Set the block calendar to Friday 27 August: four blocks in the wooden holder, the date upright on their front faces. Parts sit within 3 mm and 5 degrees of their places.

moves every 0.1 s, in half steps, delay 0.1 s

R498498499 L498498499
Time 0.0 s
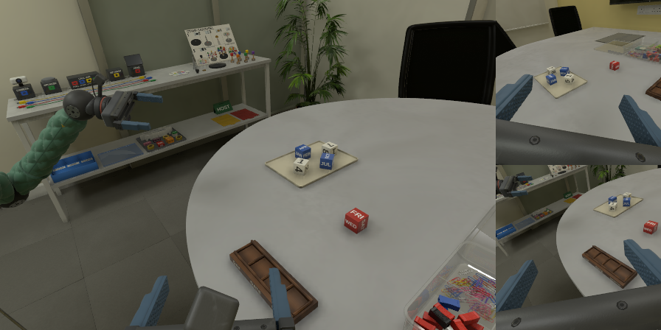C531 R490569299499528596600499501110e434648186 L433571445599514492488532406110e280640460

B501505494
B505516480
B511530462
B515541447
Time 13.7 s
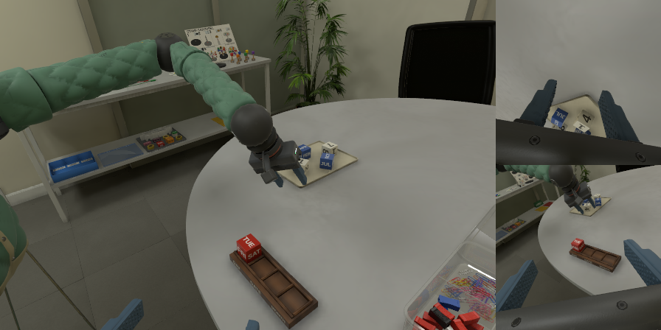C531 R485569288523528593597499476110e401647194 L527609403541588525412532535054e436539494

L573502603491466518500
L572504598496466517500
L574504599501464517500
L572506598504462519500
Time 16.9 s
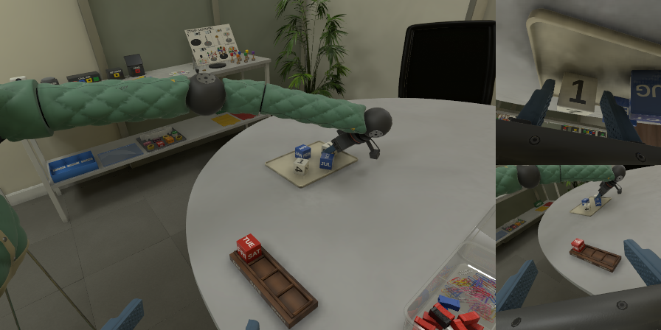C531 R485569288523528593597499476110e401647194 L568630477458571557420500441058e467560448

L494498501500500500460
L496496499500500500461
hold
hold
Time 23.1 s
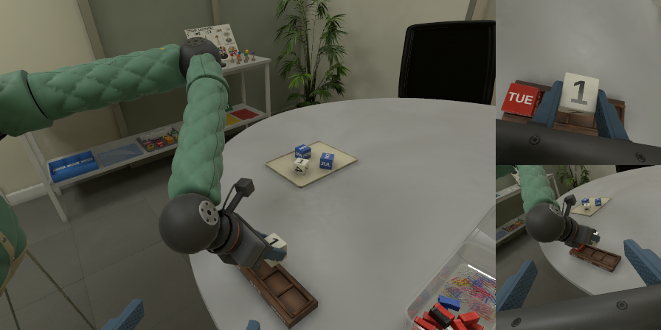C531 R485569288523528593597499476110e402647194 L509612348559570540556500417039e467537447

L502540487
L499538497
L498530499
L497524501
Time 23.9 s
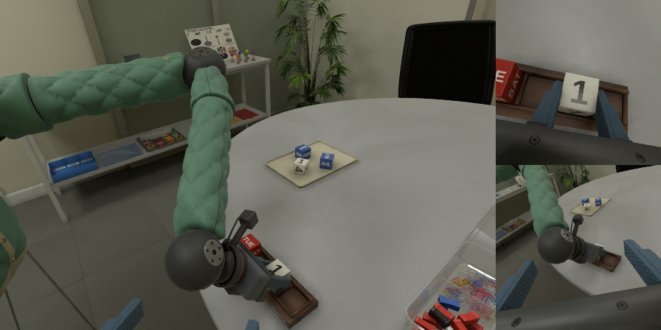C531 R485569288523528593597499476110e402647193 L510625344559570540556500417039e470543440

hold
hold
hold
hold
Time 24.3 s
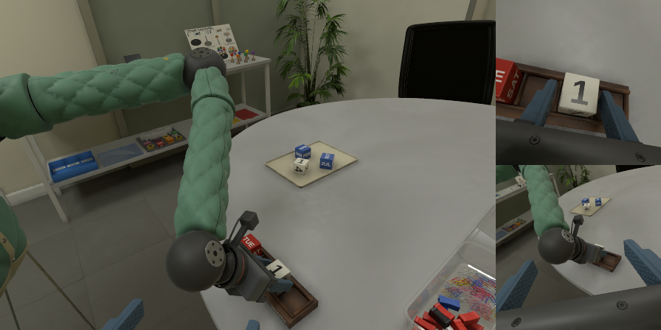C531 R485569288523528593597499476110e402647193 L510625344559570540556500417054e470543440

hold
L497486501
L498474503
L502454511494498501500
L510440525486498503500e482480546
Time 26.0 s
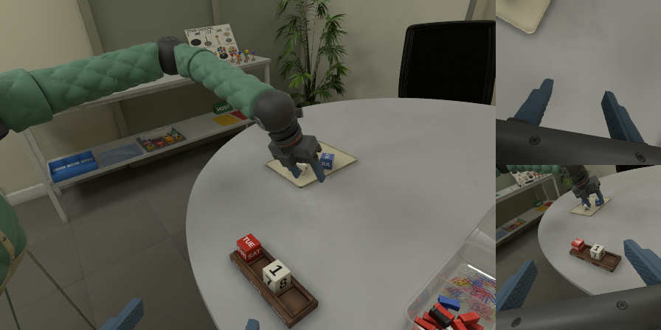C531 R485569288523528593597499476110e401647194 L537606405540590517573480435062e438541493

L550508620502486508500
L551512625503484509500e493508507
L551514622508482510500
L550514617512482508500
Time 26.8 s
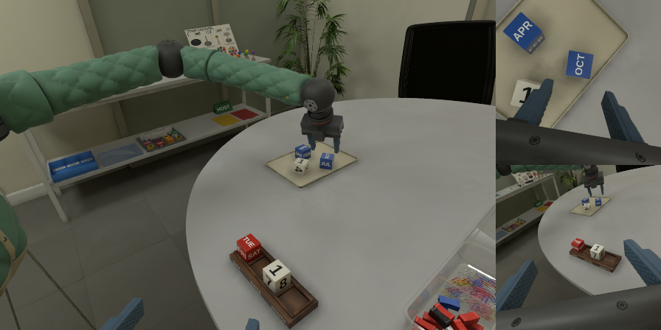C531 R485569289523528593597499476110e402647193 L558613452521591535589497454062e436544495

L504500515507494500500
hold
hold
hold
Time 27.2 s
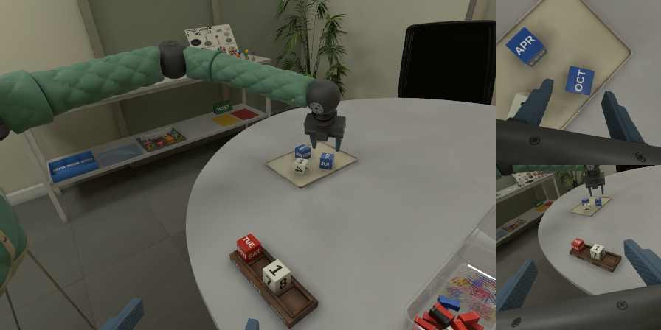C531 R485569289523528593597499476110e401647193 L559614455519590540591500458062e438544493

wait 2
L500498500
hold
L498498499
L498498499
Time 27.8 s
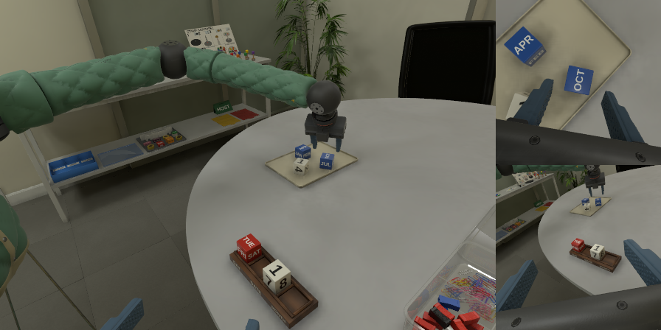C531 R485569289523528593597499476110e401647193 L559614454519590540591500458062e438544492

hold
hold
L499506504e513502487
L500518507e513508487
L502536511
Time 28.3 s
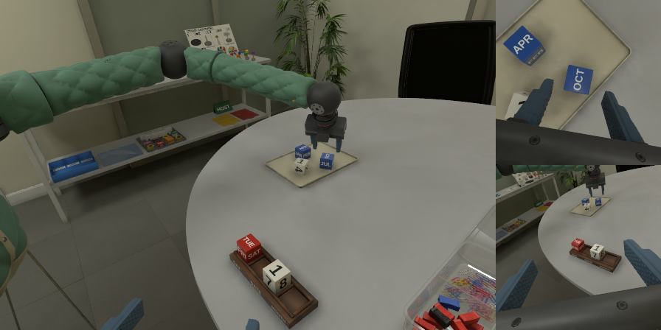C531 R485569289523528593597499476110e401647194 L559615454519590540591500458062e439544492

L506550513499502502500
L506552516
L504546515500500500500
L502528508
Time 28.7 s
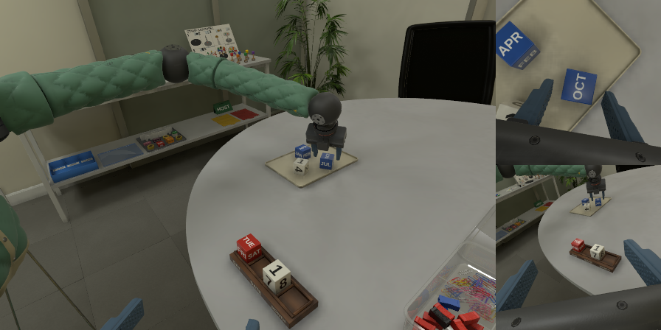C531 R485569289523528593597499476110e402648193 L561625457518590539590501457062e439548491

L499514504
hold
L499498502
L499498502500500500460
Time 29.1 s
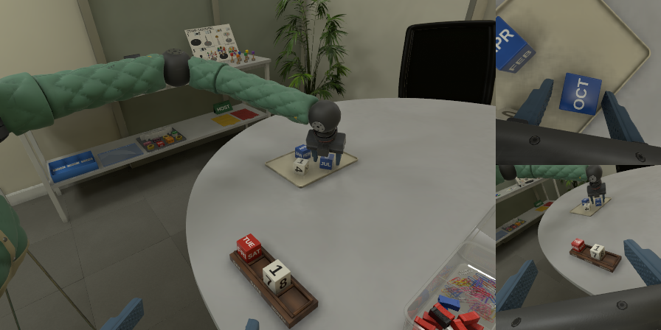C531 R485569289523528593597499476110e402648193 L561629458518590539590500457062e440550491

L499498502500500500460
L497498501500500500460
L498496499500500500461
hold
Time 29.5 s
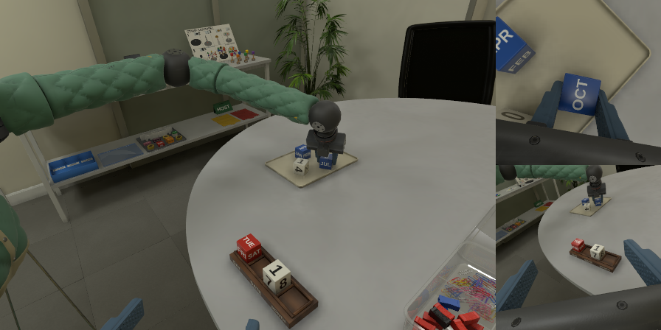C531 R485569289523528593597499476110e402648193 L561629458518590539590500457040e440550491

hold
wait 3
L496496502
hold
hold
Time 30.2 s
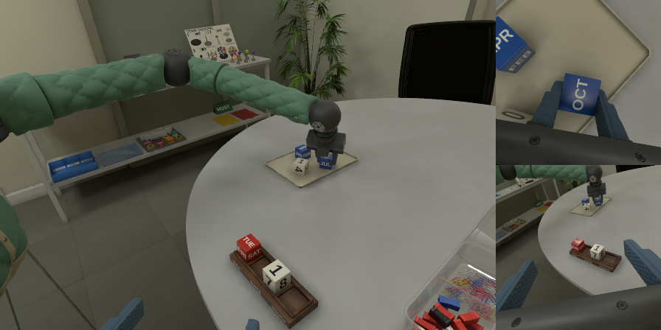C531 R485569289523528593597499476110e402648193 L561629458518590540590500457039e440550491

hold
L498486499
L498472499500502500500
L494452494498508499500
L489440483497516501500
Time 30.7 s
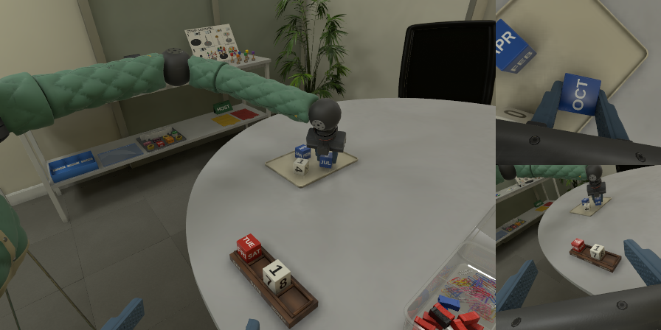C531 R485569289523528593597499476110e402648193 L561627458518590539590500457039e439549491

L483436460495532504500
L475438436491548506500e488478511
L464448409491558506500e489476509
L459456396492560504500
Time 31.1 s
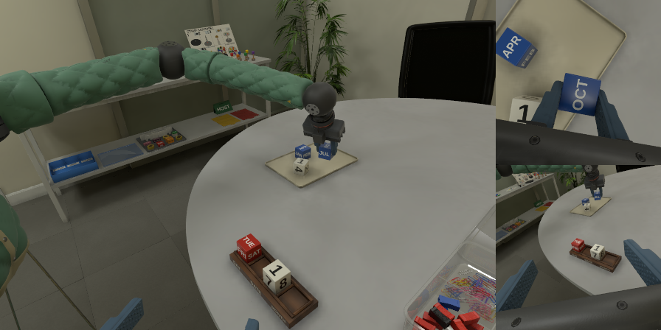C531 R485569289523528593597499476110e401647194 L558615450524592532579500438039e436544495

L454466381495560504500
L453474375495558504500
L452480370496556502500
L452484373497552501500e519500482
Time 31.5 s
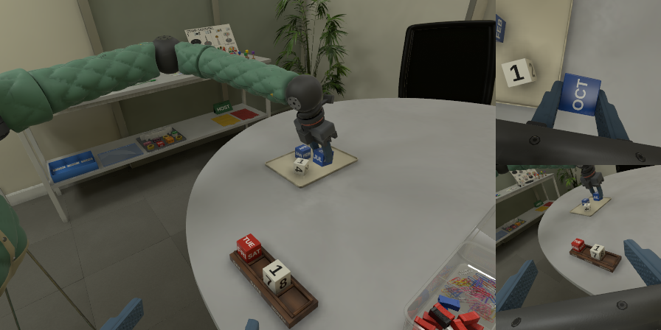C531 R485569289523528593597499476110e401647193 L550608427532593516546500411039e434541497

L451488371497550501500e527500474
L451490374497548501500e528500473
L451496371498548499500e531502468
L451498371498548499500
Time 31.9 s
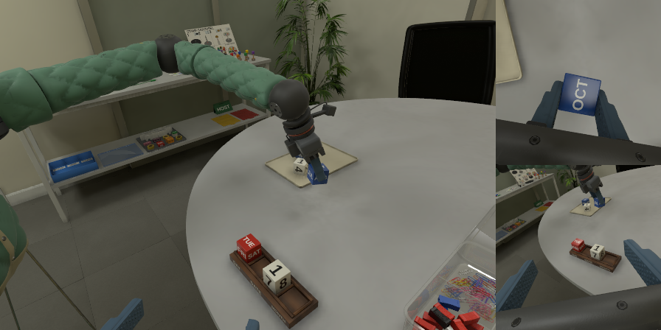C531 R485569288523528593597499476110e401647194 L540606401535594503512498401039e437540493

L451500374498548499500
L449502370498552499500
L451508374498552496500e543510449
L451510374499554494500
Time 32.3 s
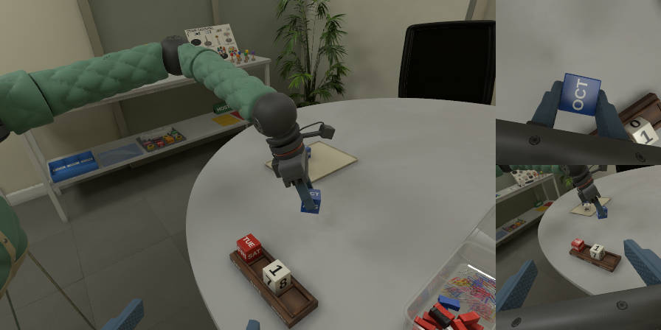C531 R485569288523528593597499476110e402648193 L530606374534593490477498403039e444541486

L451512374499556494500
L454518381496558495500
L458518393494560494500e536530449
Re498498506 L464518414496556492500
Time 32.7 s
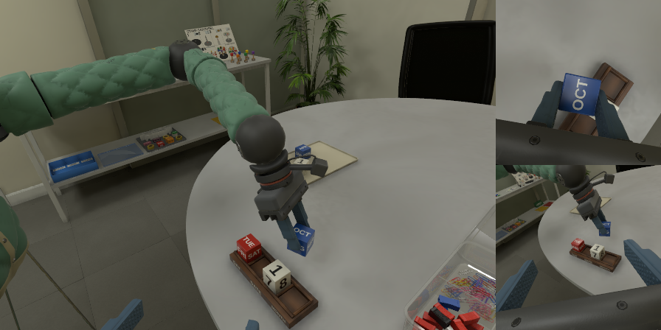C531 R485569288523528593597499476110e402648193 L521609347531592476440499420039e452543475

L473514439497542493500
L483508465498528496500
L491504484497514498500
hold
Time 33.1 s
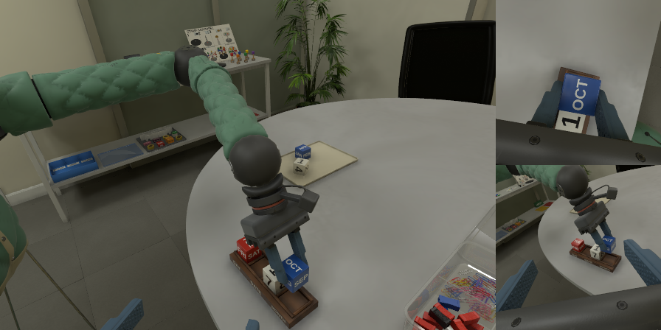C531 R485569288523528593597499476110e401647194 L516613333525590465418501442039e456546469

hold
L499496502500500500500
hold
hold
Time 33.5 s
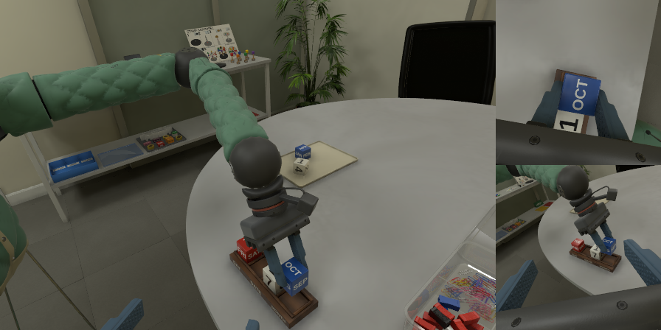C531 R485569288523528593597499476110e401647194 L516613333525590464417500444039e456547469

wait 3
L498498503
hold
L496498502
L496496502
hold
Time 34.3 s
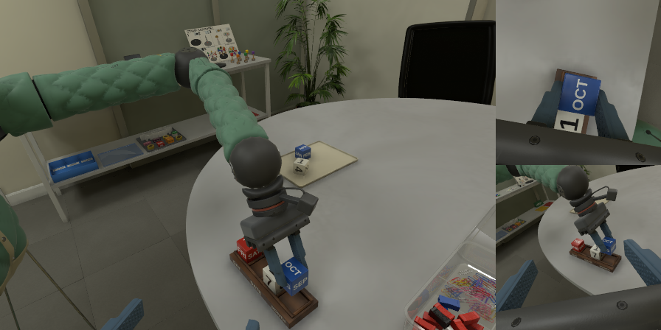C531 R485569288523528593597499476110e401647194 L515613333525590464417500444039e456547470

L499498502
L499506502
L499514502502500501500
L499528502
L500536500
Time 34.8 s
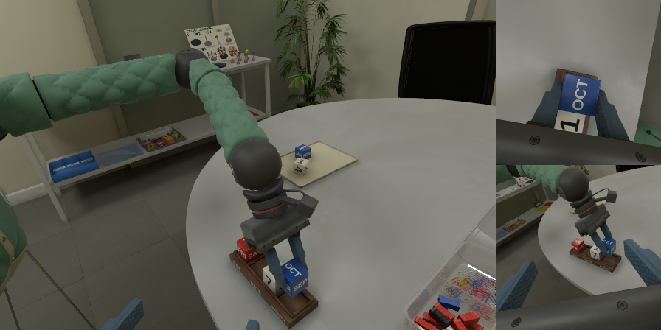C531 R485569288523528593597499476110e401647194 L516615333524590464417500444039e456548469

L499538502
L499530502
L496524502
L497516501
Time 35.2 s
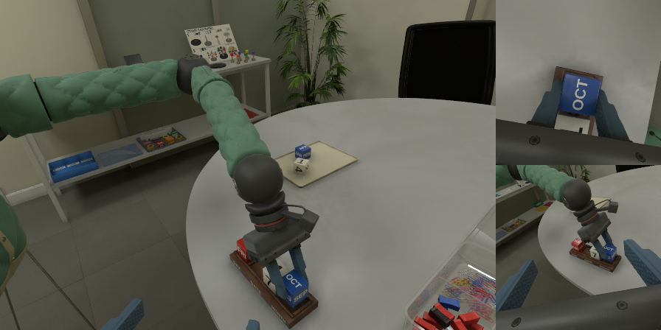C531 R485569288523528593597499476110e401647194 L516623333524590465417500444039e457552469

L499508502
L499504502500500500515
hold
hold
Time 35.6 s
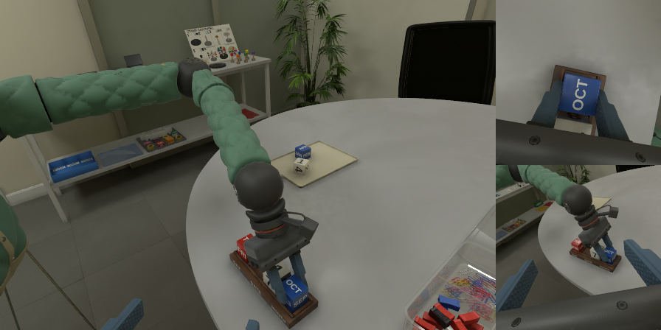C531 R485569288523528593597499476110e401647194 L516626333524590465417500444039e457554468

hold
hold
hold
L497486501
L498474503500498500500
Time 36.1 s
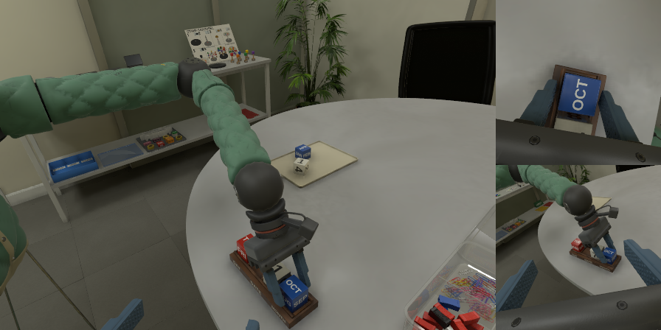C531 R485569288523528593597499476110e401647194 L516626333524590465417500444054e457554468

L501456510500492500500
L503446521502484501500
L508444546505466503500e491460513
L514452574504452505508
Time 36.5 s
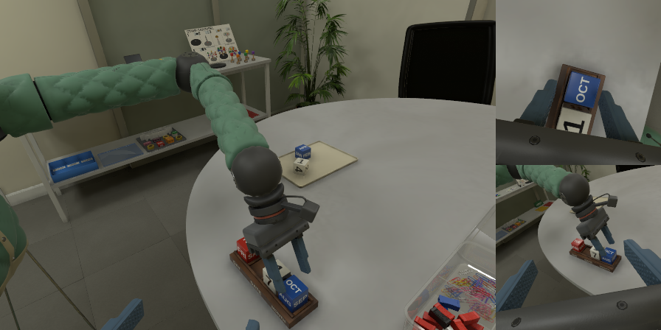C531 R485569288523528593597499476110e401647194 L516617336526591467422500437054e456550470

L520462600502444508500
L524470619498442511500
L527480630494444513500e451498566
Re497498505 L528486631491450513500e448502564
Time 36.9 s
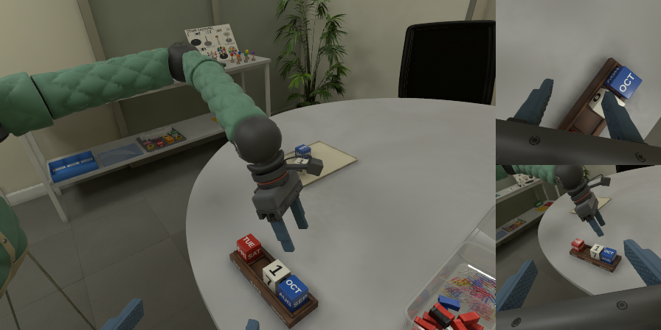C531 R485569288523528593597499476110e402648194 L521610357531593479453496412062e449544479

L527490630488454514500e449508560
L527498630486456517500e445516557
Re509500501 L528494629485458519500e450512551
L528500629486460522500e453516546
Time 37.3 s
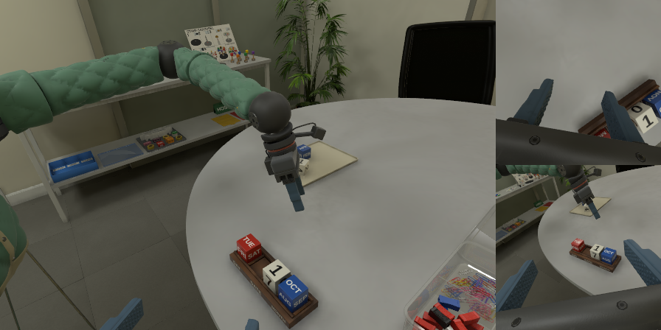C531 R485569288523528593597499476110e402647194 L527609384527594480486484402062e437544493

L527498626486462522500
L527506630483460525500
L526504627484462528500
L525506622482462531500
